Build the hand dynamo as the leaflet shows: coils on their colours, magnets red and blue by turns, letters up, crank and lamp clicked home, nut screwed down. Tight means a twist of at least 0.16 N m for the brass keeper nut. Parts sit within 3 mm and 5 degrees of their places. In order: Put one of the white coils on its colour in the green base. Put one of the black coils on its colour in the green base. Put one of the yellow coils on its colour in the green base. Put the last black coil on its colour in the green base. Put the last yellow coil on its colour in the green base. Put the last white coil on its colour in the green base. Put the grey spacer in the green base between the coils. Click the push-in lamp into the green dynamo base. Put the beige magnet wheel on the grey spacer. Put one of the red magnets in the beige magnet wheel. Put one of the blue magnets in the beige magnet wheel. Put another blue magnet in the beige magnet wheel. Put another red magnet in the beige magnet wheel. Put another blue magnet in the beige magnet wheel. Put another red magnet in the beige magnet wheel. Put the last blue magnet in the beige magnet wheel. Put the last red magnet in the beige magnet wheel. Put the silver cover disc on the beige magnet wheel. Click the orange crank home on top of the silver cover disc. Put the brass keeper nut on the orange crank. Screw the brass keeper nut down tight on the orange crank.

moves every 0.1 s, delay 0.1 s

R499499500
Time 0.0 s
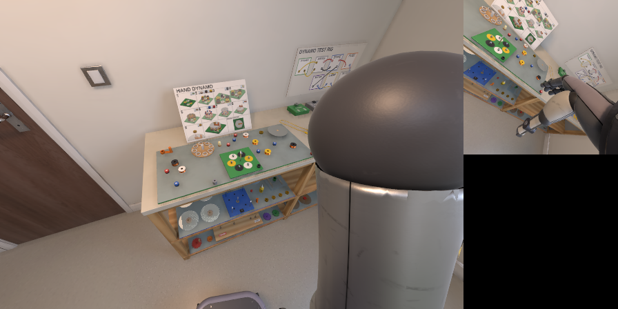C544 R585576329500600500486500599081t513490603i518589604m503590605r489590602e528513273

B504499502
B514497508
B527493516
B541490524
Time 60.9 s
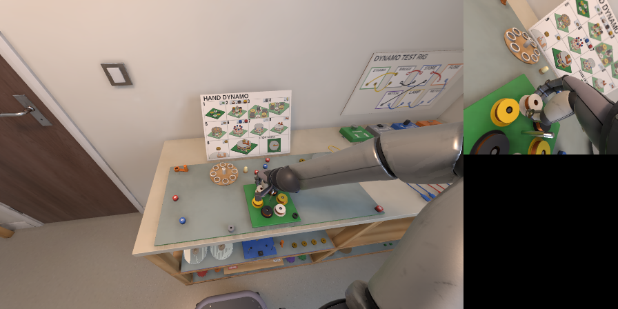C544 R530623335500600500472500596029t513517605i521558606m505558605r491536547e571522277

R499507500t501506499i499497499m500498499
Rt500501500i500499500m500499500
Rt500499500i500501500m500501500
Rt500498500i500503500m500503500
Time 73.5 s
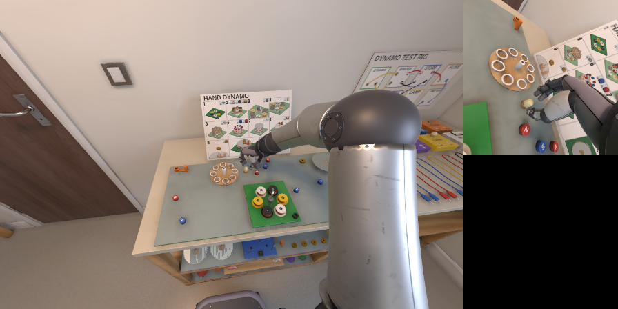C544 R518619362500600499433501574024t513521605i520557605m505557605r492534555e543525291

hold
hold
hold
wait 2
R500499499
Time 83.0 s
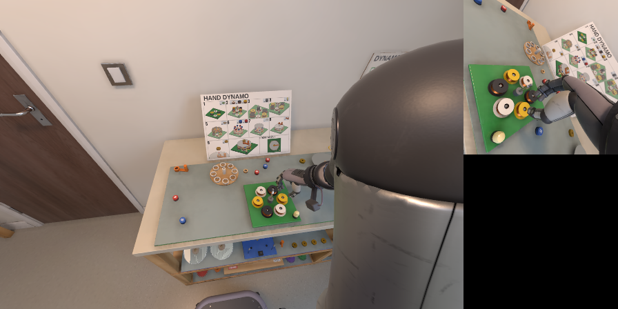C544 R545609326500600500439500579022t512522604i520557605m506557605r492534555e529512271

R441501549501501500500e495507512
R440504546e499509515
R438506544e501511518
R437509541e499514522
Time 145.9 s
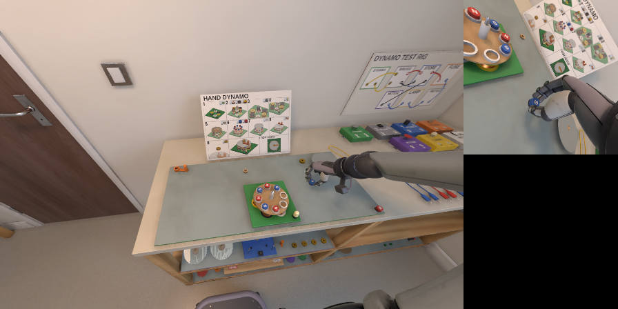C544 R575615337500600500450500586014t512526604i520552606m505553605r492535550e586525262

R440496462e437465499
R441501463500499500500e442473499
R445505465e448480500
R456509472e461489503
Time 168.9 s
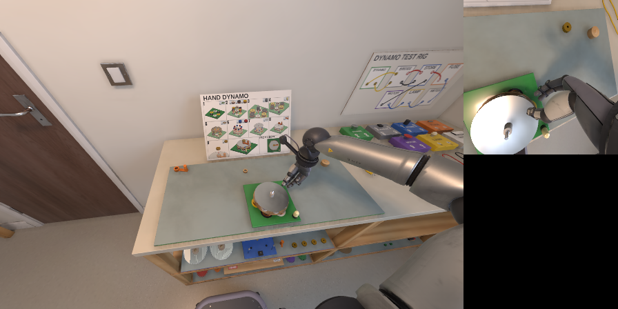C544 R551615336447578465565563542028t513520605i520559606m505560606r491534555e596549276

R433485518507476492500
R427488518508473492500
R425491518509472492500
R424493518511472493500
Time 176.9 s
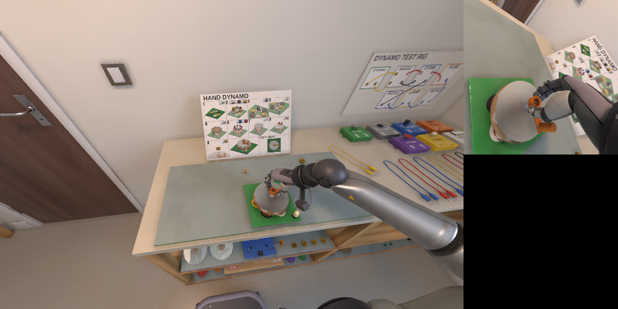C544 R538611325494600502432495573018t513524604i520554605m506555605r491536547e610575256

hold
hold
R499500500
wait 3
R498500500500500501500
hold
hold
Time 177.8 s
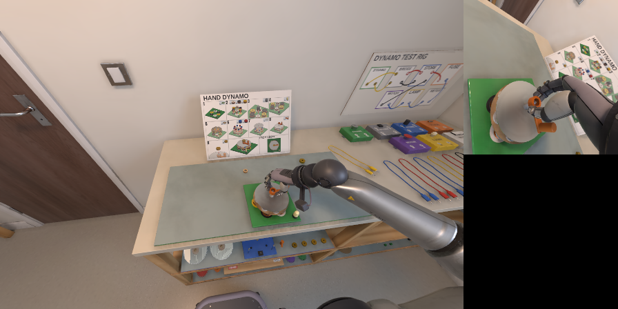C544 R537611325493600502432494573018t513524604i520554605m506555605r491536547e610575256

hold
Rt502510498m499494498r500501500
R499500500
hold
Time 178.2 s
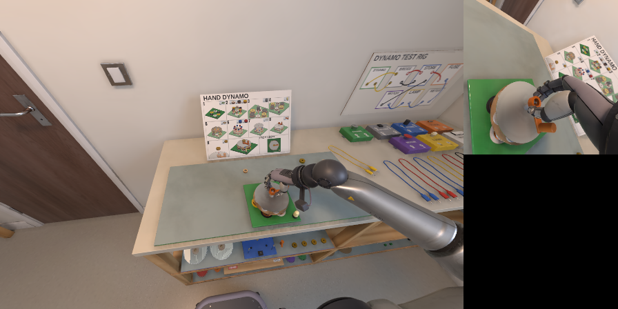C544 R537611325493600502432494573018t513524605i520554605m505554605r491536547e610576256

hold
R499500499
hold
hold
hold
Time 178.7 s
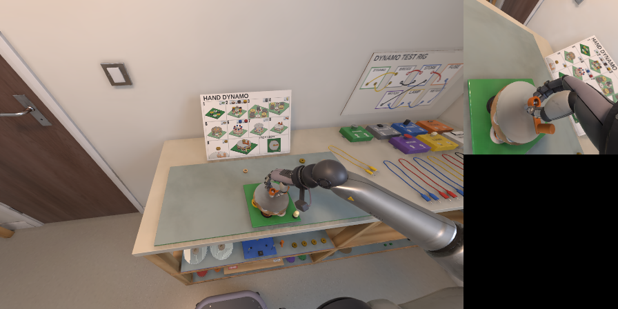C544 R537612325493600502432494573018t514524605i520554605m505554605r491536547e610576256

hold
R498492500499501496500
R498485500498502493500t500511497i499494499m500496499
R498485501498502493500
R498490500
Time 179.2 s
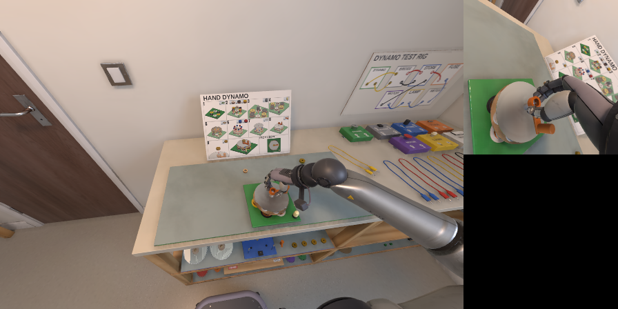C544 R537610325496600501432496573018t513524605i520554605m505554605r491536547e609573257

hold
hold
R499499500
hold
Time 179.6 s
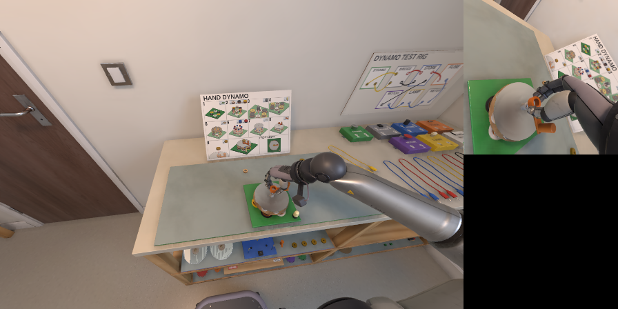C544 R537608325499600500433500574018t513524605i520554606m505554605r491536547e609570259

R498499500
R496500500 B500498500
R494500499 B500495500
R491500499 B500492500
R489500498 B500490500
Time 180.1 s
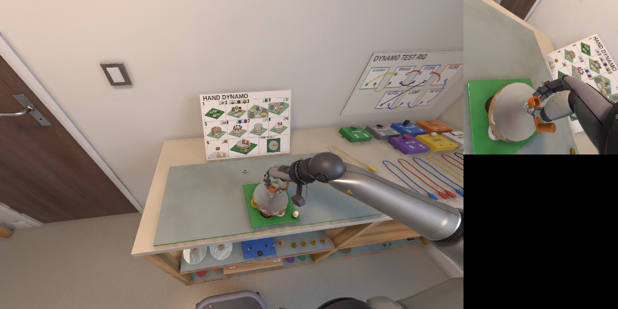C544 R536608325499600500433500574018t513524605i520554606m505554605r491536547e609569259

R485499498 B500488500
R482499497e495488511 B500486500
R480499497 B500485500
R479500497 B500484500
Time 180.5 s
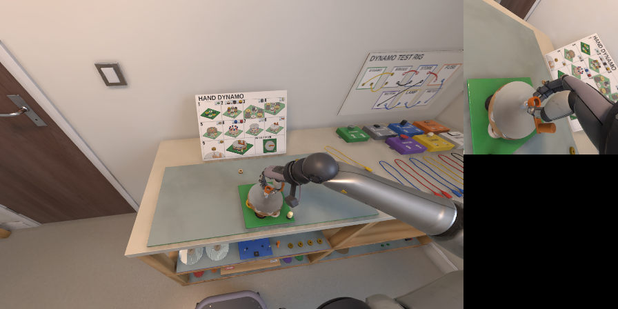C544 R532608324500600500433500574018t513524605i520554606m505554605r491536547e607566262

R478500497 B500484500
R478499497 B500484500
R479499497 B500485500
R480499497 B500485500
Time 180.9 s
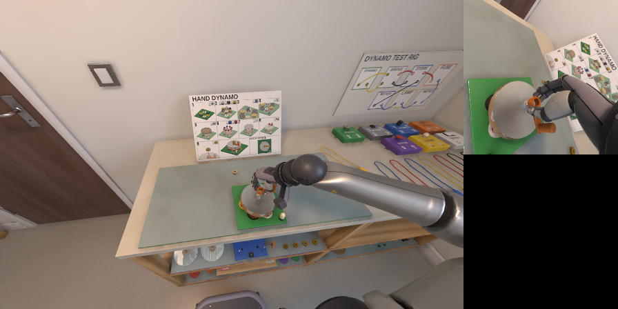C544 R525608324500600500433500574018t513524605i520554606m505554605r491536547e604561266

R481500497 B500487500
R484500498 B500489500
R486500498 B500491500
R489499499 B500493500
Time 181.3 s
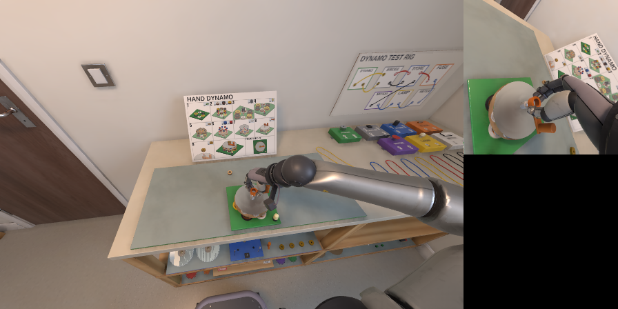C544 R520608323500600500433500574018t513524605i520554606m505554605r491536547e601556270

R493499499
R496499499
hold
hold
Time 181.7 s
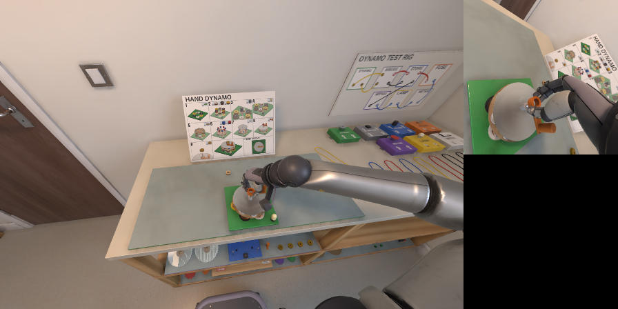C544 R518608323499600500433500574018t513524605i520554606m505554605r491536547e600553272

hold
R502505500501497503500
R503510501501494506500
R504513501500494508500
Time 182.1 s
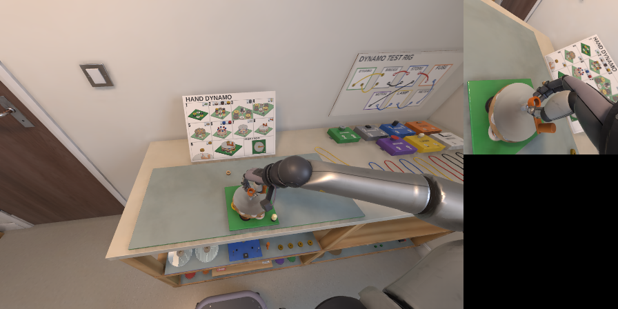C544 R518608323498600500432499573018t513524605i520554606m505554605r491536547e601554272

R505512501500497509500t499511497m501495498
R503509500499499507500
R501506499500500505500
R498503499500500503500
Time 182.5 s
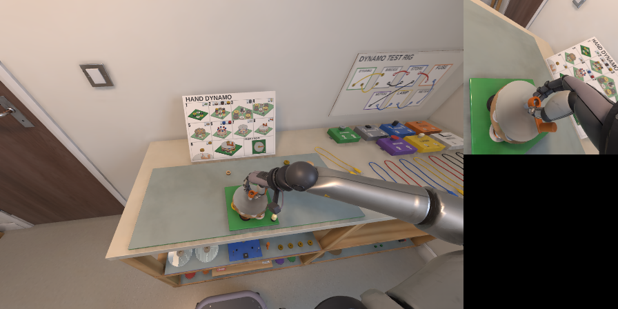C544 R519612323489599500430493571018t511524605i520554606m506555605r491536547e604560269

R496502499500500501500
R495502499500500497500t502511497
R495502499501500493500
R497502500501500490500
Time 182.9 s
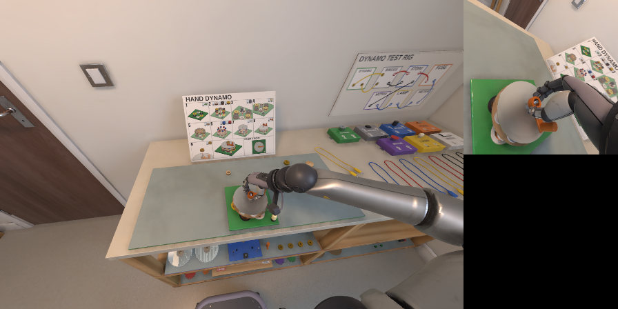C544 R518613323489599500430492571018t511524605i520554606m506555605r491536547e604561269

R498501500502500490500
R499501500501500493500
hold
hold
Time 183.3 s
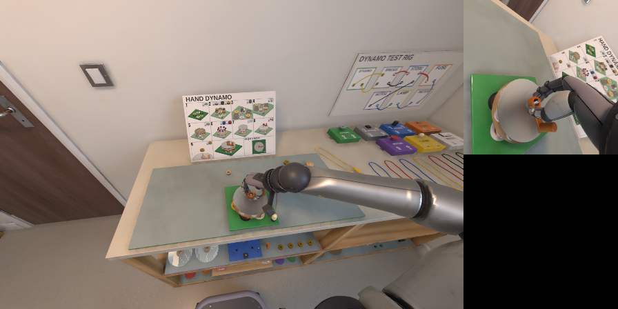C544 R519614323498600501429498571018t512524605i520554606m506555605r491536547e601556272

hold
R499504500500503499500t503511497m499495498
R499508500500506499500
R499510499
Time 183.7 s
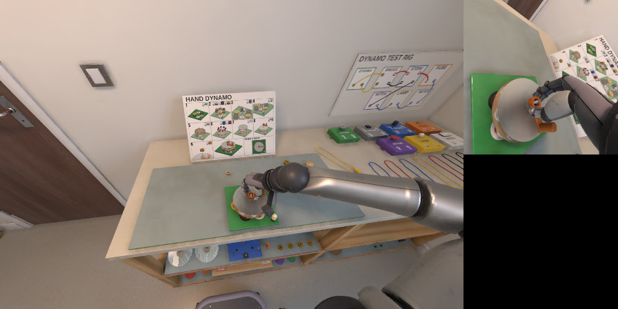C544 R519614323499600501430499571018t513524605i520554606m506555605r491536547e601556272

R499509499
hold
hold
hold
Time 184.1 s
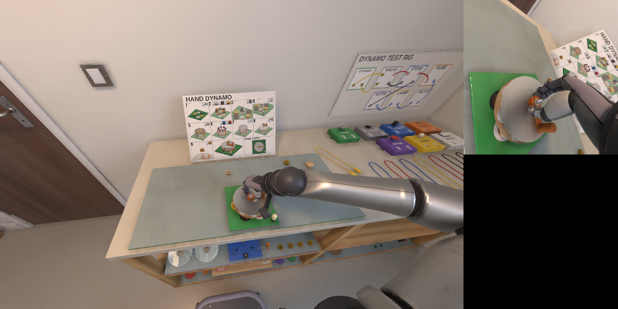C544 R519617323500600501433499574018t513524605i520554606m505554605r491536547e600556274

hold
hold
R499499500
R499498500500501500500
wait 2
R499499499
R499500499t500508498i499495498m500496498
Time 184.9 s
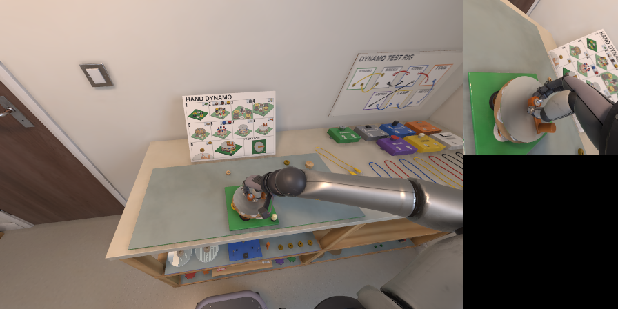C544 R519617323500600501434499575018t513524605i520554606m505554605r491536547e600556274

Rt500503500i500498500m500499500
Rt500499500i500501500m500501500
Rt500498500i500502500m500502500
Rt500497500i500503500m500503500
Rt500496500i500504500m500504500
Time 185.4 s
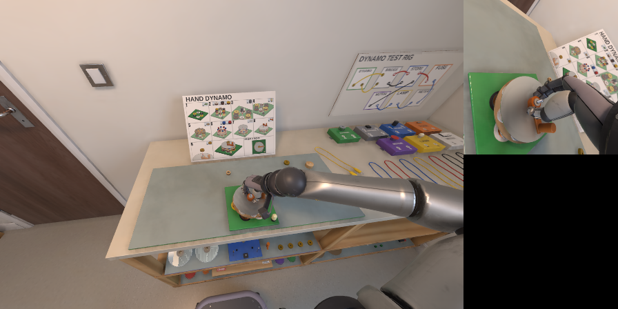C544 R519617323500600501434499575022t513522605i520556606m505556605r491536547e600556273

Ri500505500m500505500r500499504
Ri500503500m500502500r500498505
Rr500498506
Ri500500499r500499504
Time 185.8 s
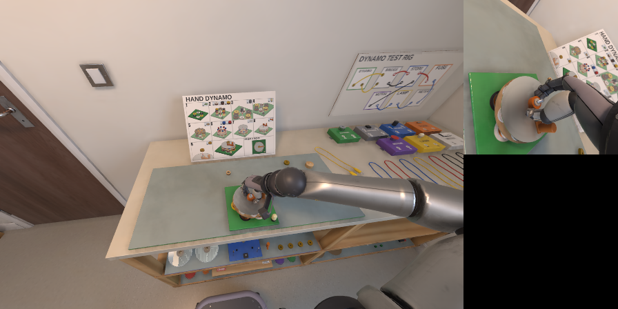C544 R519617323500600501434499575029t513519605i520560606m505560605r491535551e600556274

Rr500499503
hold
Rr500500501
Rr500500501
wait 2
R500482500
R500465500
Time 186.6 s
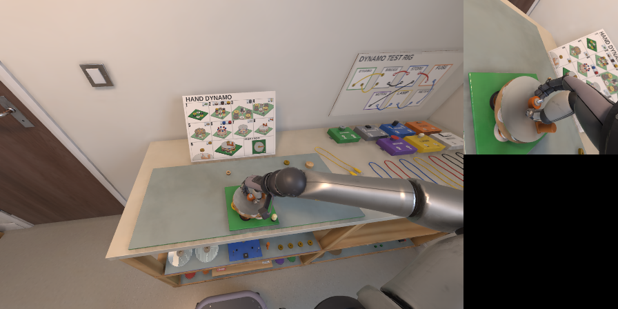C544 R519617323500600501434499575029t513518605i520560605m505560605r491534555e600556274

R499450500
R499448499
R499460499
hold
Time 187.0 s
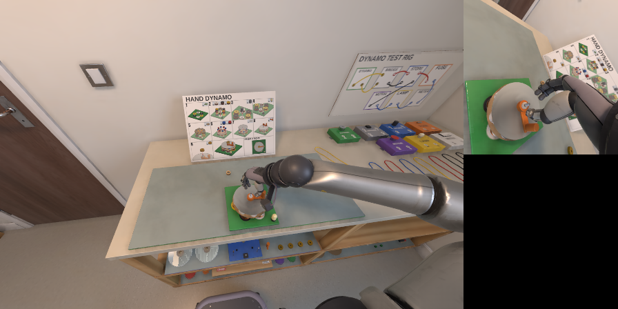C544 R519605323500600501434499575029t513518605i520560605m505560605r491534555e601553271

hold
hold
hold
hold
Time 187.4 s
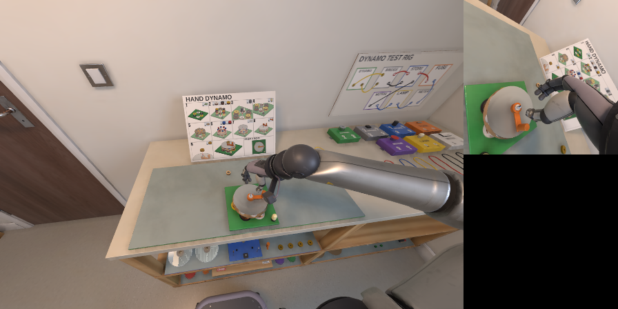C544 R519599323500600501434499575029t513518605i520560605m505560605r491534555e601552270

R499499501500500501500
R499498508502502502500
R499495522505505505500
R501492540509509509500
R503487559514513513500
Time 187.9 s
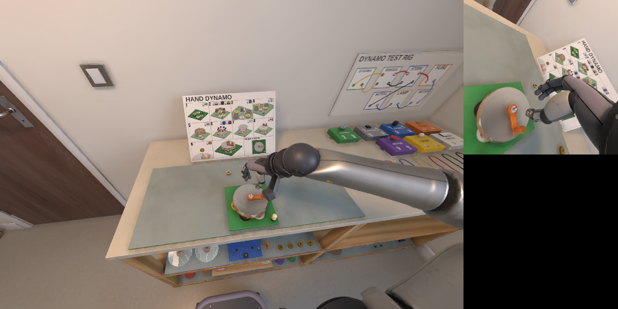C544 R519598326497600504436495577029t513518605i520560605m505560605r491534555e601552270

R508483574518515516500e494497510
R513479585522515518500e492495512
R519477590525512518500e490495514
R524478588527508517500e488496516
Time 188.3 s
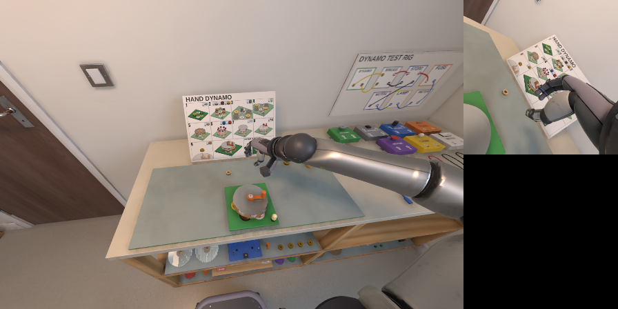C544 R521593350482595524451470582029t513518605i520560605m505560605r491534555e599551273

R528482581526501514500e487497518
R530489568522494509500e486498519
R531501553516486503500e486500520
R533515537507482496500e486502520
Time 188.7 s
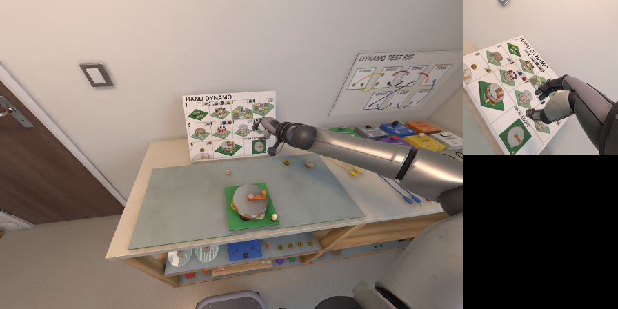C544 R528587376469582548459443571029t513518605i520560605m505560605r491534555e594548279

R536529522498479489500e485503520
R541541509489480483500e485504519
R547548498481482479500e484503518
R552548490476487477500e486503516
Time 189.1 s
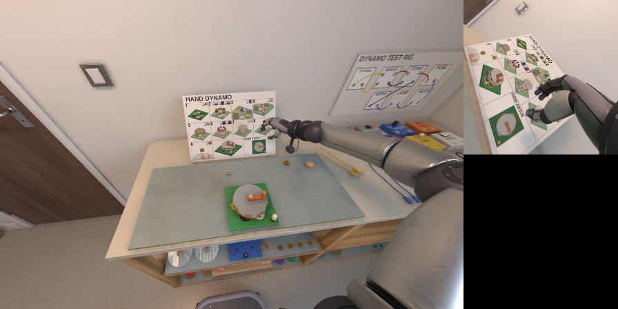C544 R540596384468586540439449560029t513518605i520560605m505560605r491534555e589549285

R555543485474492476500e487502514
R554536483475496477500e489503512
R547526483478499480500e490502510
R537518486483501484500e492501507
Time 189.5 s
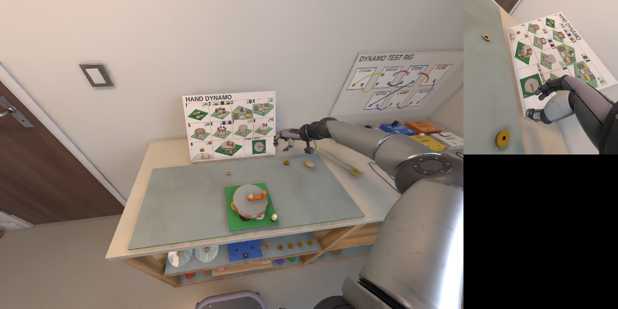C544 R557610379488598513424483563029t513518605i520560605m505560605r491534555e585550289

R523510490489501490500e494500506
R512504495494501494500e496500504
hold
hold
